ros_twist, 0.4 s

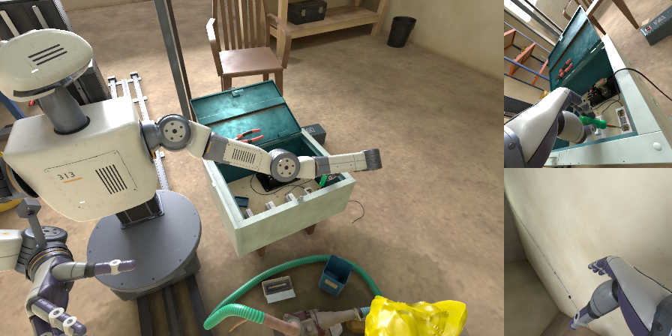R 498 53 818, 46 89 1, 80 -43 41, 96, tips 15 -12 123, 21 106 124, 4 106 125, -13 107 122, -28 104 102. L 150 762 395, -9 -24 -97, 95 26 -16, 9, tips 14 -33 124, 23 -54 124, 6 -60 125, -10 -43 56, -22 -41 51. Base. Camera 702 199 1200, -65 27 -71, 41 91 -2

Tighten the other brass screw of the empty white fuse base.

right_twist: {linear: {x: 0.000, y: 0.000, z: 0.000}, angular: {x: 0.00, y: 0.00, z: 0.00}}
right_gripper: {position: 0.096}
right_thumb: {thumb_x: 0.000, thumb_y: 0.000, thumb_z: 0.000}
right_index: {index_x: 0.000, index_y: 0.000, index_z: 0.000}
right_middle: {middle_x: 0.000, middle_y: 0.000, middle_z: 0.000}
right_ring: {ring_x: 0.000, ring_y: 0.000, ring_z: 0.000}
right_little: {little_x: 0.000, little_y: 0.000, little_z: 0.000}
left_twist: {linear: {x: 0.001, y: 0.009, z: -0.001}, angular: {x: 0.00, y: 0.00, z: 0.00}}
left_gripper: {position: 0.000}
left_thumb: {thumb_x: 0.000, thumb_y: 0.000, thumb_z: 0.000}
left_index: {index_x: 0.000, index_y: 0.000, index_z: 0.000}
left_middle: {middle_x: 0.000, middle_y: 0.000, middle_z: 0.000}
left_ring: {ring_x: 0.000, ring_y: 0.000, ring_z: 0.000}
left_little: {little_x: 0.000, little_y: 0.000, little_z: 0.000}
cmd_vel: {linear: {x: 0.000, y: 0.000}, angular: {z: 0.000}}
